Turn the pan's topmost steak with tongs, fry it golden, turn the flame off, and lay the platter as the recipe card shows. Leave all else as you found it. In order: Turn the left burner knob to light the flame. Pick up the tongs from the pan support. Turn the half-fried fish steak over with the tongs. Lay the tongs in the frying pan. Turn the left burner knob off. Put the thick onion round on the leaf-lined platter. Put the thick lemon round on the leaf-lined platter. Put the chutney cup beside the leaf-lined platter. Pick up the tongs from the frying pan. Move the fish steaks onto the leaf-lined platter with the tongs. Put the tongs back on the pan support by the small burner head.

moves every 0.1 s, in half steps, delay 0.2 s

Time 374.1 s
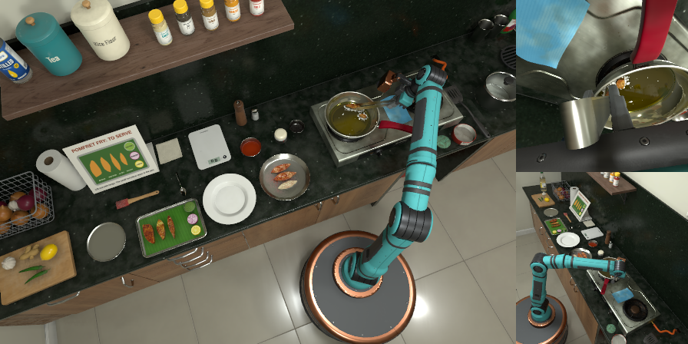C567 R630817461466593515460500408019

R494416485502502499500
R485404480
R469404470500504500500
R439418451500506500500
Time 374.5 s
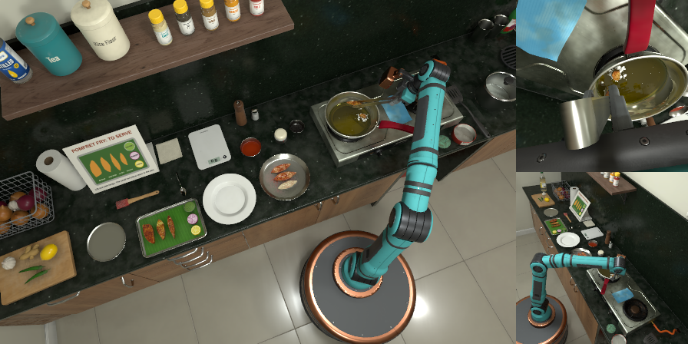C567 R630808459466593515460500408019

R405436431501510502500
R378456413501512502500
R365472403501514502500
R360486400500514500500
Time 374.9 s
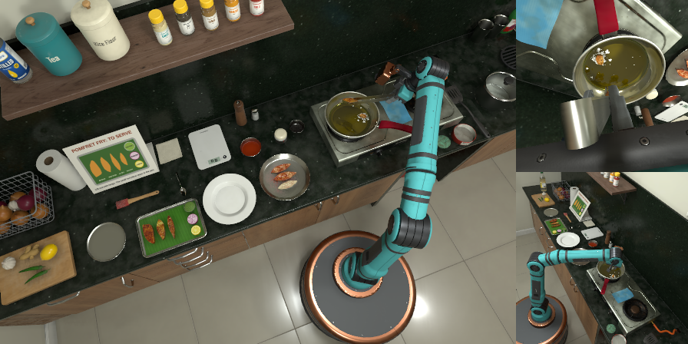C567 R619795452467593517456500410019

R359494400501516502500
R358498401501514502500
R358502400501514502500
R356506401501514502500
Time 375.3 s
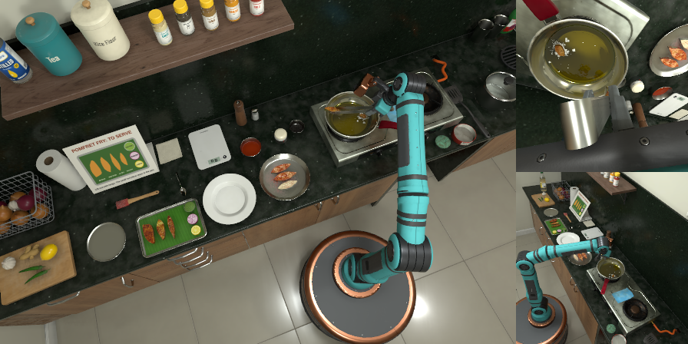C567 R596793436469593520448501414019

R356510403499514503500
R357512404499514503500
R357514406500514503500
R358514406501514502500
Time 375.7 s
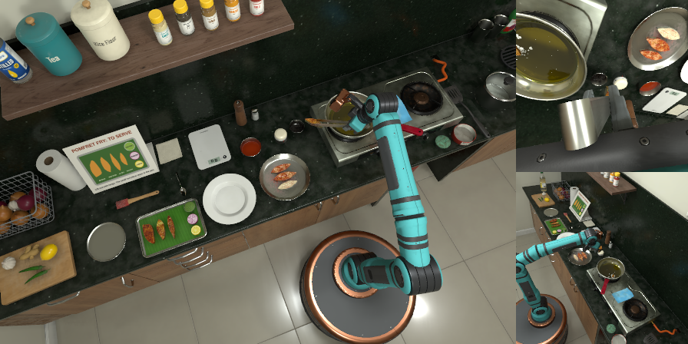C567 R573794420471593522441501419019

R359516407501514502500
R360516408500514503500
R361516411500514503500
R361516413500514503500
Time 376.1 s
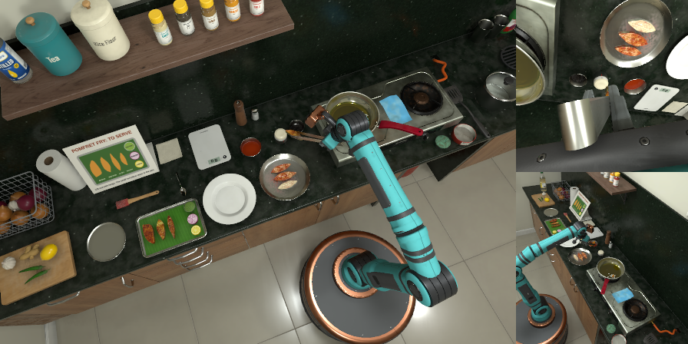C567 R549797405473593525434502425019

R362516410500512503500
R361516409500512503500
R358516407500514503500
R357518407499514501500
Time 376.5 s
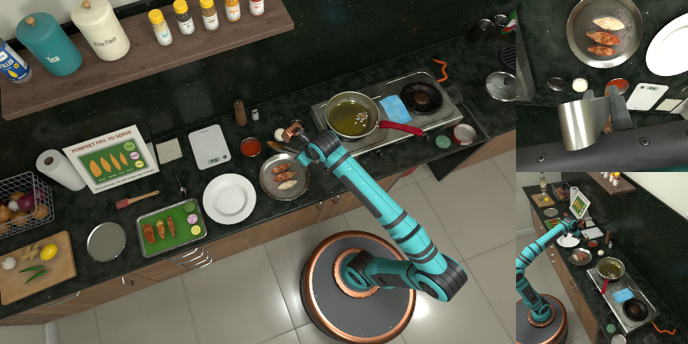C567 R526800390475593528428501430019

R353518406499514501500
R353518406499514502500
R353518405499514502500
R353518405499514502500
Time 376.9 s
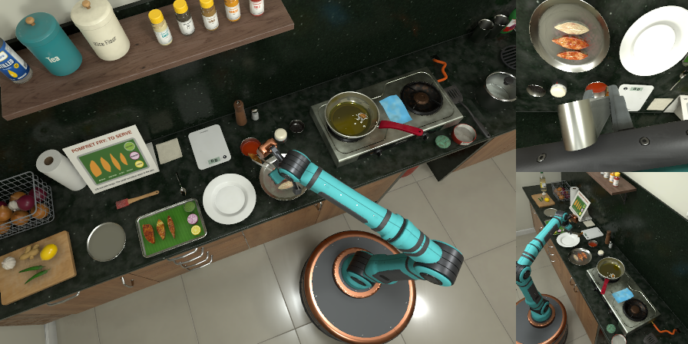C567 R503803375477593529423501436019

R353518405499514502500
R356518406500514503500
R356518406500514503500
R356518406499514502500
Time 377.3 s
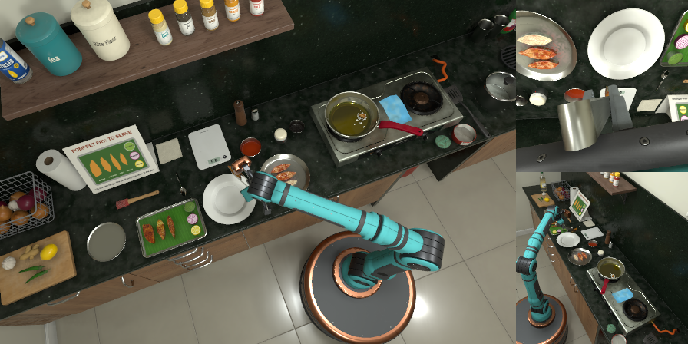C567 R479806360480593531418501443019

R356518405500514500500
R356520405500514500500
R356520405500514500500
R359522408499514502500
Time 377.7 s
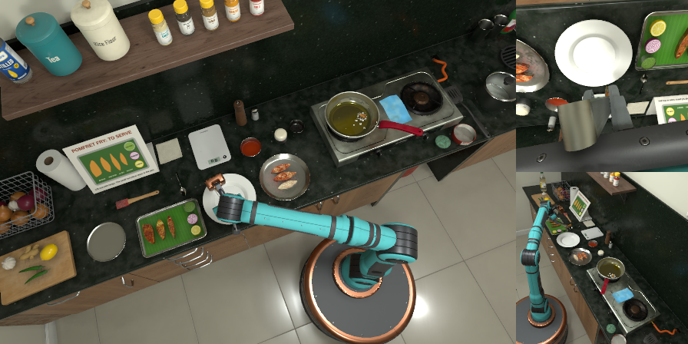C567 R455810344482593533413501450019

R362532411499514502500
R369546414499514502500
R375566418499512502500
R381582424499512502500
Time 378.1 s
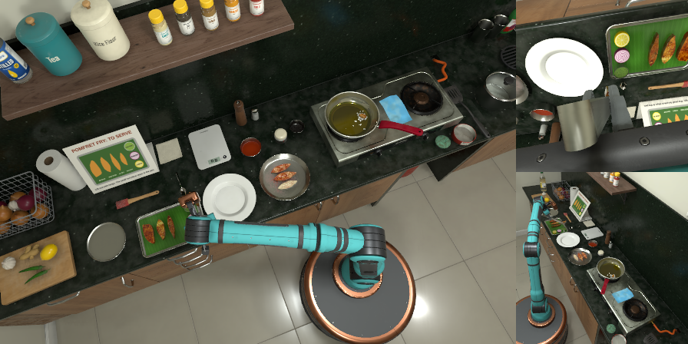C567 R431814329485593534409501458019

R385596429502512501500
R402590438502510501500
R436560460
R473526480
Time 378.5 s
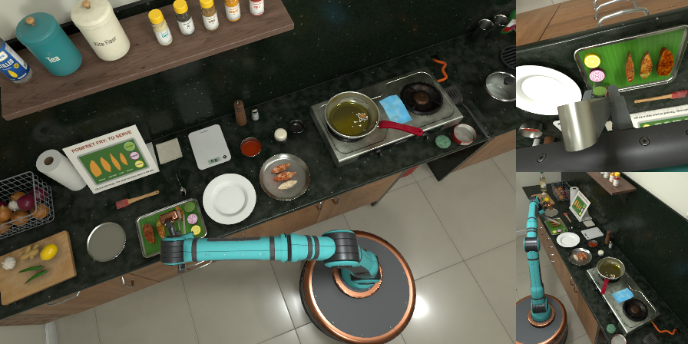C567 R410828317487593535406501465019

hold
hold
hold
R501498498
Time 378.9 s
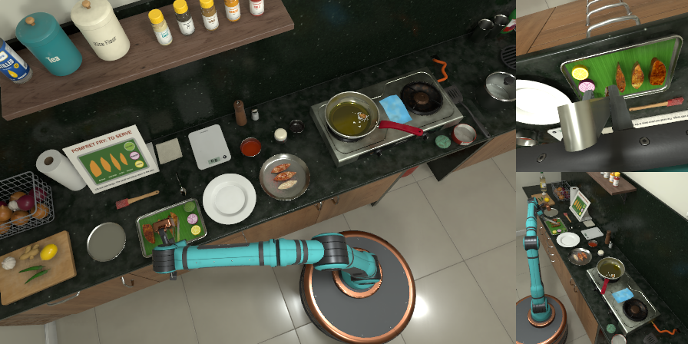C567 R405834313488593536406501466019

hold
R504496499
R506496500
hold
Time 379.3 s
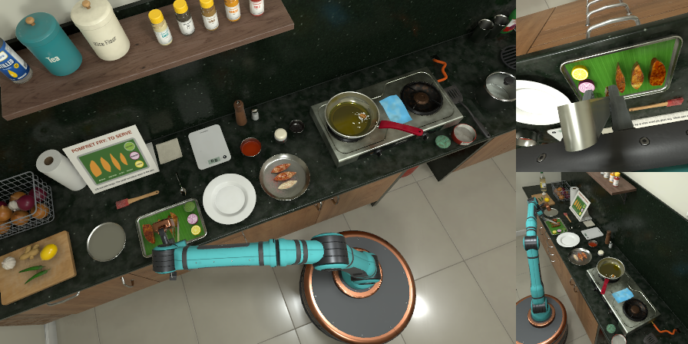C567 R404834313488593536406501466019

hold
hold
R501500498500502500500
R490520492499514502500
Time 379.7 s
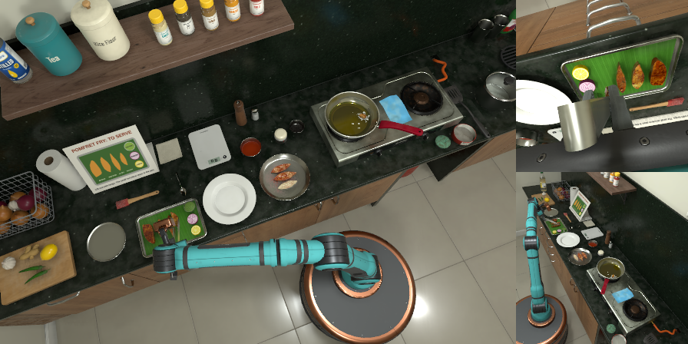C567 R405834314488593536406501466019

R479540488499528502500
R475554485499528502500
R481554488500522500500
R491548494
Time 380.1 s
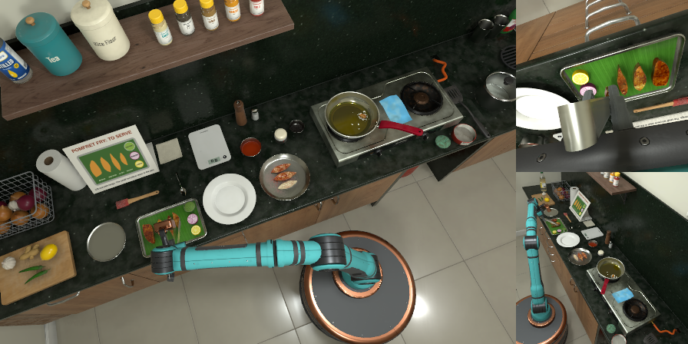C567 R403838313491593536403500475019

R499542496
R502530498
hold
hold
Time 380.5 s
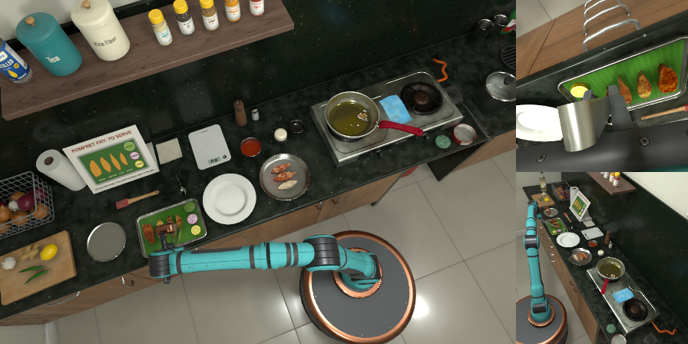C567 R401847312493593537402500482019

hold
R502498498500500500510
R502498498500500500506
hold
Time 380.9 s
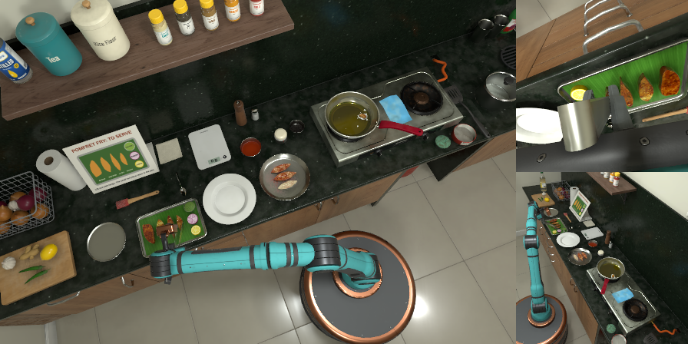C567 R401848312493593537402500482019

R502496498
R502492498
R502476498
R502456498
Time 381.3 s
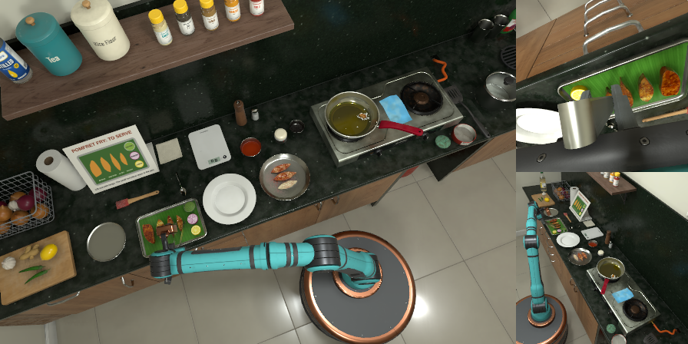C567 R401849312493593537402500482025

R502430498
R502408498
R502386498
R502380498
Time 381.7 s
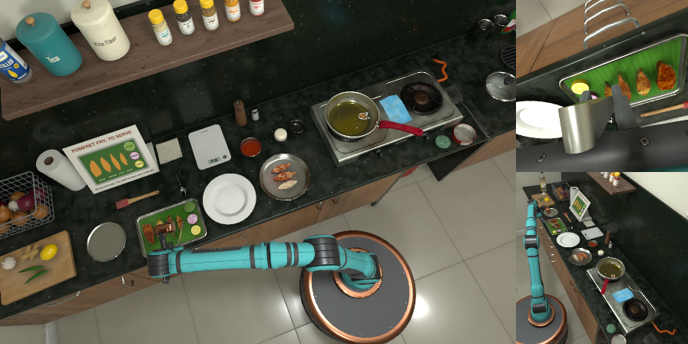C567 R401841312493593536402500482025

R502408498
R502448498
hold
hold
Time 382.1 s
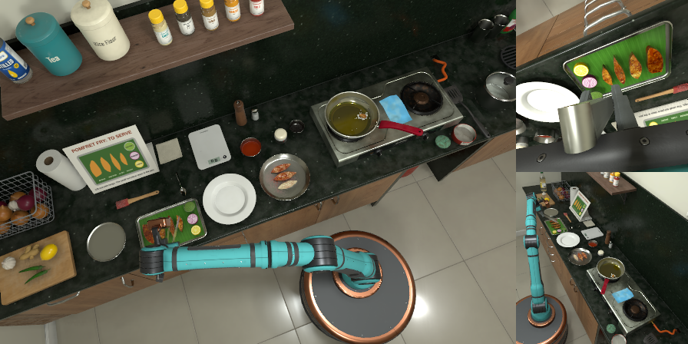C567 R401824311493593536402500482025

hold
R550482528502490500500
R595470558504478501500
R636460588504470503500
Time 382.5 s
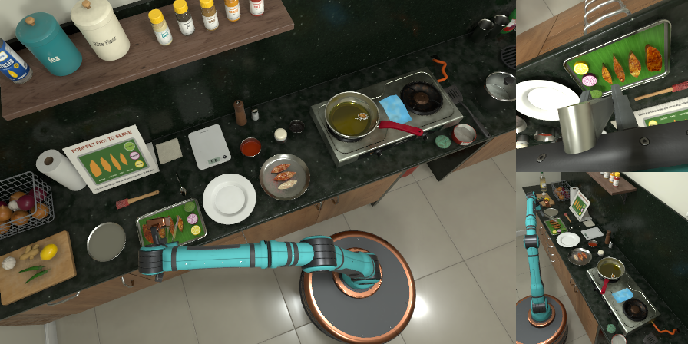C567 R401824312493593536402500482025

R643460599503466503500
R635474605501466502500
R629480611501466503500
R628482617503468503500
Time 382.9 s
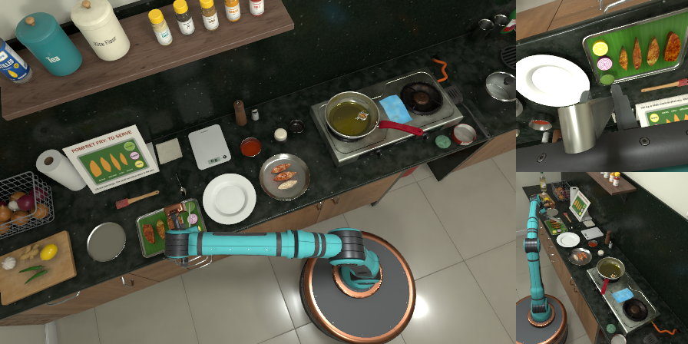C567 R421818326486592536406500466025

R628482620503468503500
R627482621504468502500
R626484621503466502500
R627484621503466502500
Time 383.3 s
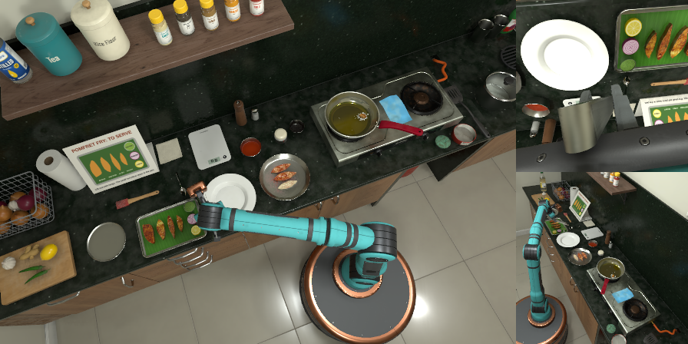C567 R441816345478592533415498448025

R626484619502464504500
R625484620502464504500
R625484621503464503500
R625484621503466503500
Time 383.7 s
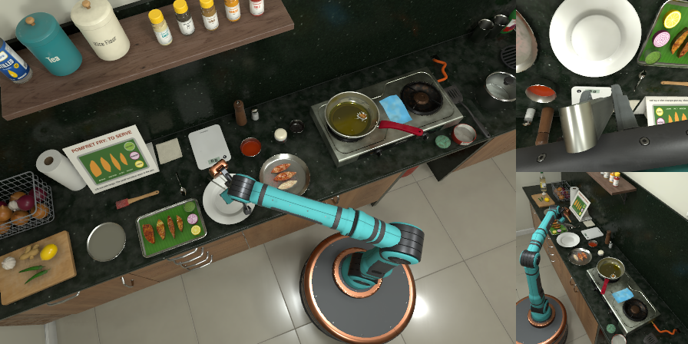C567 R462814366470591529427498432025

R626484621503464503500
R626484619503464503500
R628484619504464502500
R628484619504464502500
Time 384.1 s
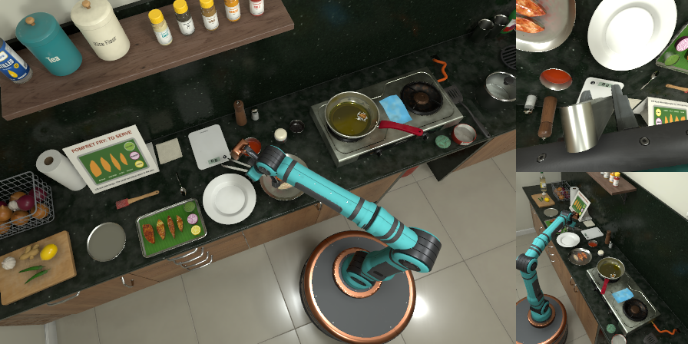C567 R482812386463590522443497418025

R626484621504464502500
R627484619504464503500
R626486621503464503500
R628486620503464501500
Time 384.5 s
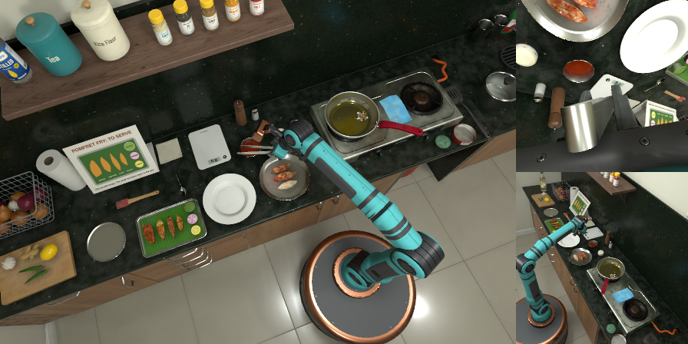C567 R503810406457589515462497408025

R628486620503464501500
R627486619502464501500
R626486621502464502500
R626486620502464502500
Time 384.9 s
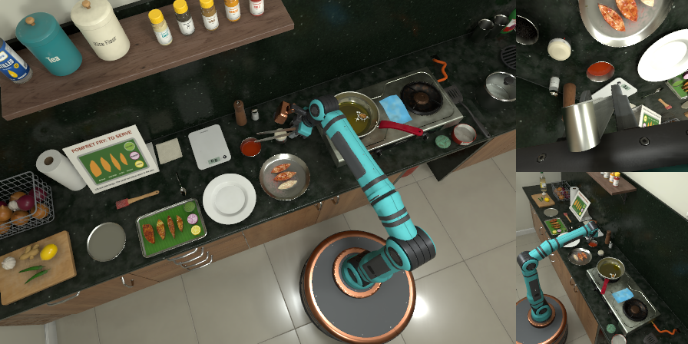C567 R524808426453588507482498402025

R627486620502464502500
R626488620502466502500
R628488620500466502500
R626488621500466500500
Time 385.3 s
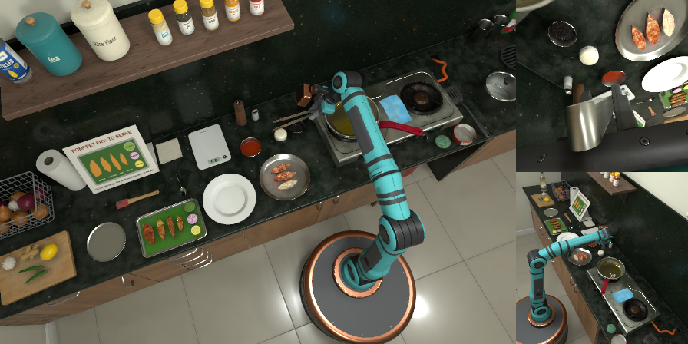C567 R545806446451587498503499400025

R627488619500466500500
R625488620502466500500
R620488612502468500500
R586492582500478500500
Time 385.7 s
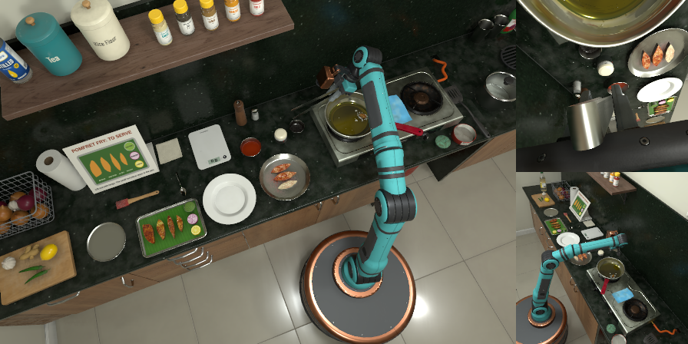C567 R566804466451587489522500403025

hold
R511496510
hold
hold
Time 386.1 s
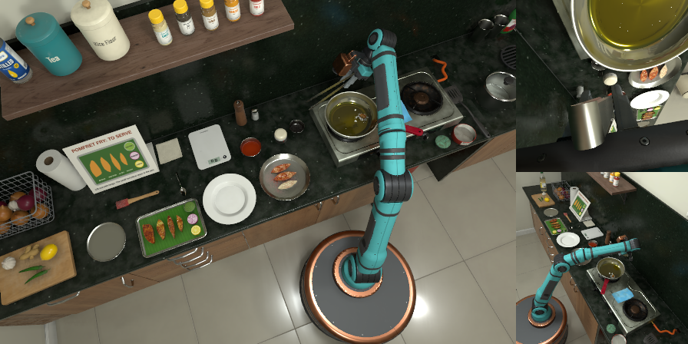C567 R580803479452586484534501406025

hold
hold
hold
R494498498
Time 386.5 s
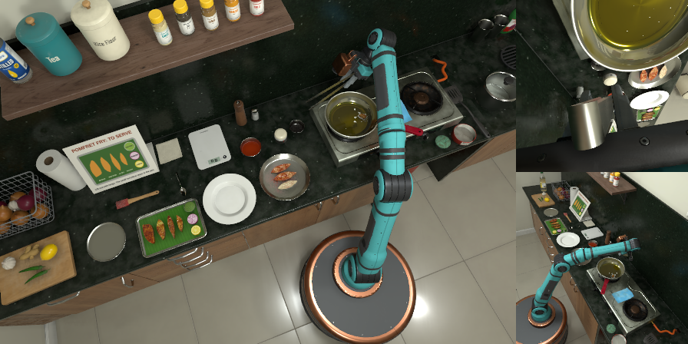C567 R580803479453587483534500406025

hold
hold
hold
hold
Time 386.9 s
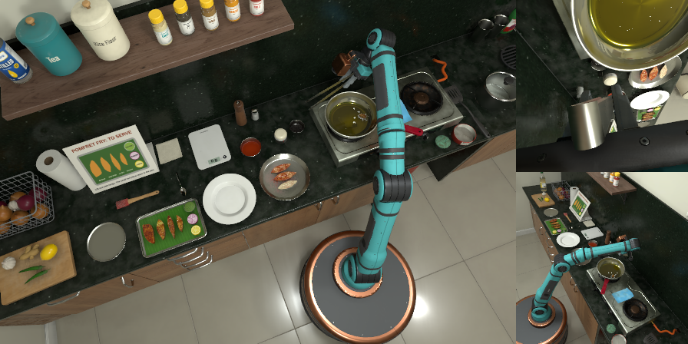C567 R579803480453587483534500406025

B500498500
B498492500
B496483500
B494474500
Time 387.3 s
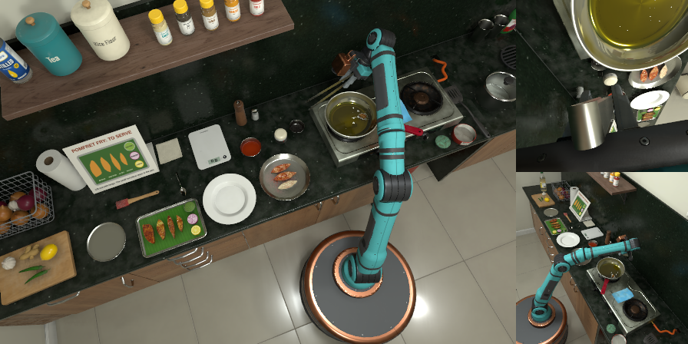C567 R579803480453587483534500406025

B492466500
B490458500
B488451500
B486444499
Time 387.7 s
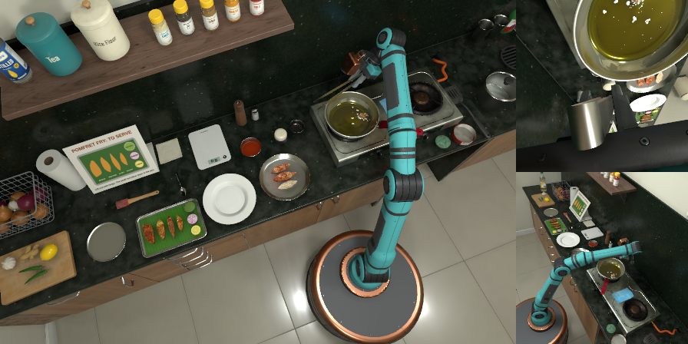C567 R591803480453587483534500406025

B485438499
B484434500
B483431500
B482428499
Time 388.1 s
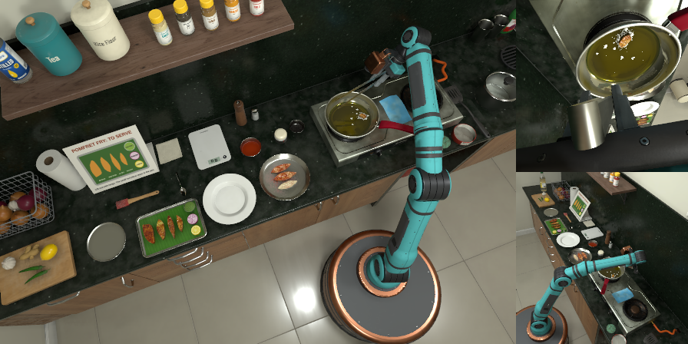C567 R616803480453587484534500406025

B482427499
B483427500
B483429500
B483431499
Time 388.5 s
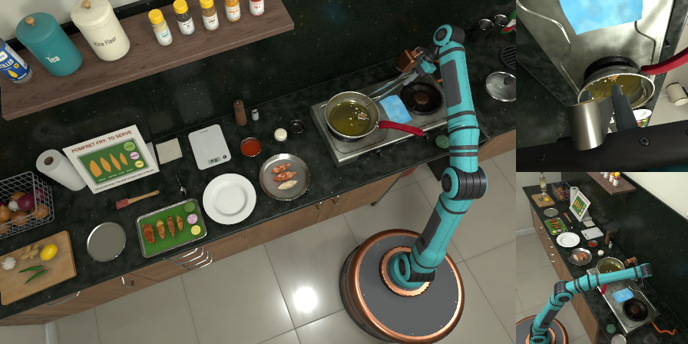C567 R646803481453587484534500406025

B484435499
B486439500
B487445500
B488451500
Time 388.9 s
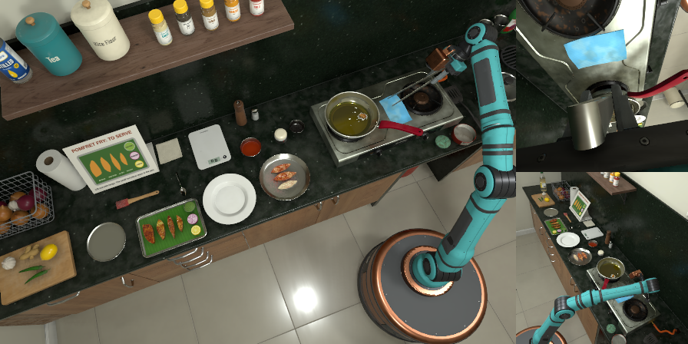C567 R675803481453587484534500406025

B490459499
B492467500
B494475500
B496484500
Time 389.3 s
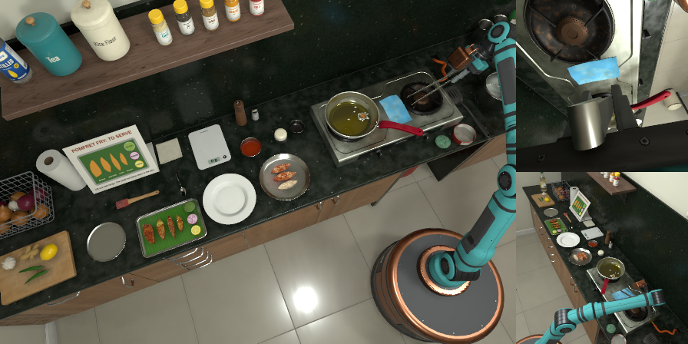C567 R695803482453587484533500406025

hold
hold
hold
R499522497499500504500 B500500500
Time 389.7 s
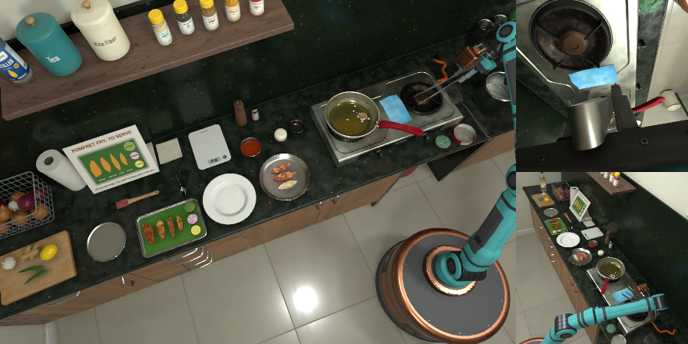C567 R700803482453587484533500406025

R498550499498500506500
R494572500497498508500
R492578499497498509500
R492576499497498509500
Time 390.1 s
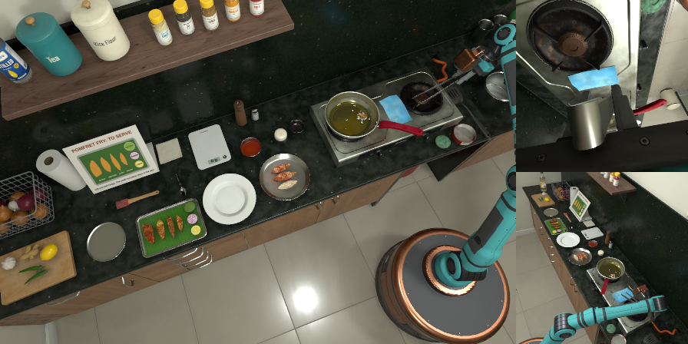C567 R700808482451586483533500406025

R494576498497498509500
R496572499497498508500
R496570499
R496564499499500504500
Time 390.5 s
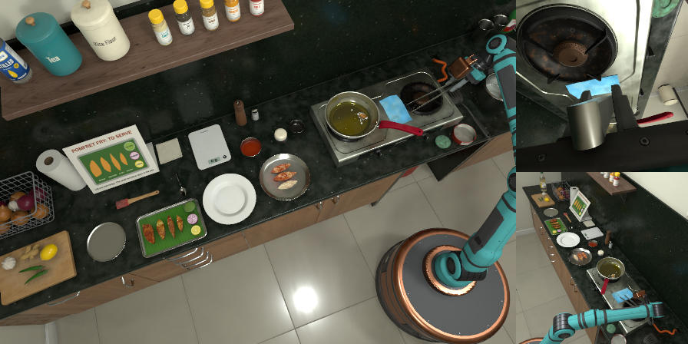C567 R699821482447583480535500406025

R496560499
R497554497500500500500
R499550497501500496500
R499542497503500493500
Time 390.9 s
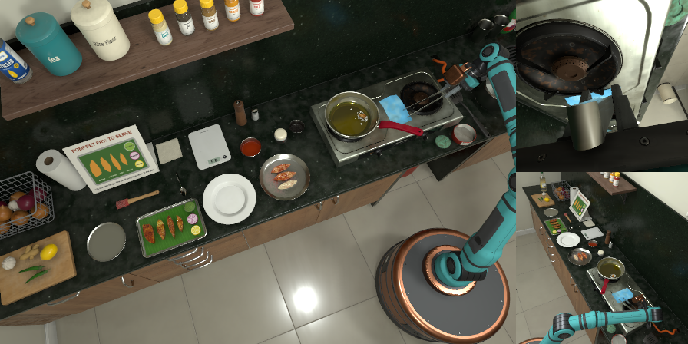C567 R698832482445581480535500406025

R501534498505500487500
R499524497508500479500
R501518498510500474500
R499512497512500468500
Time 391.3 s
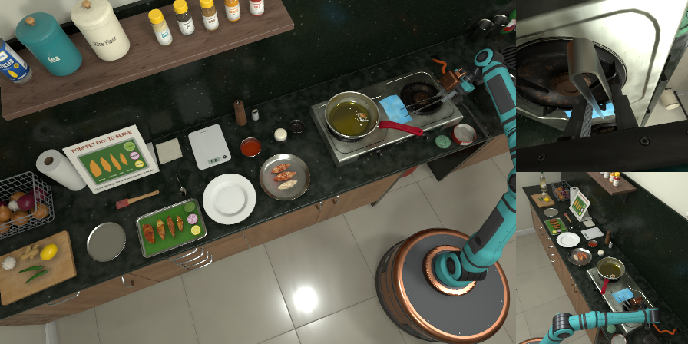C567 R698840482449584481535500406025

R501510498513500466500
R501506498513500464500
R501504498514500467500
R501500498511500476500
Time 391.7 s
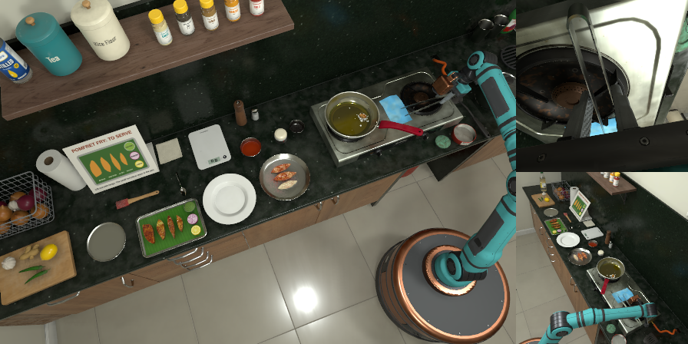C567 R698843482465593486535500406025

hold
hold
hold
hold
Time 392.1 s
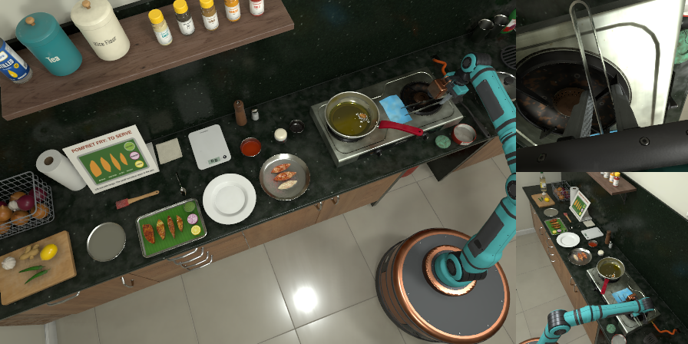C567 R699843482477597492535500406025

hold
hold
hold
R501498496
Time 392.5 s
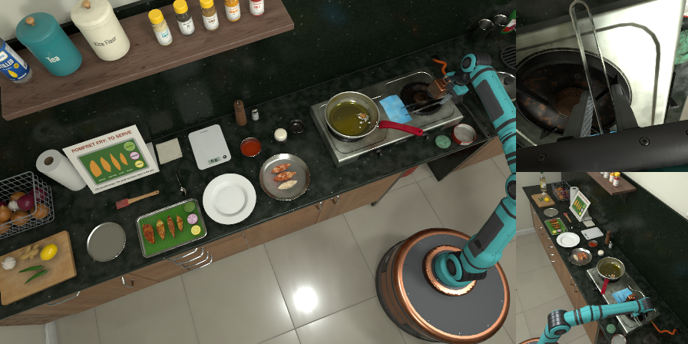C567 R699843482477597492535500406025

hold
hold
hold
hold
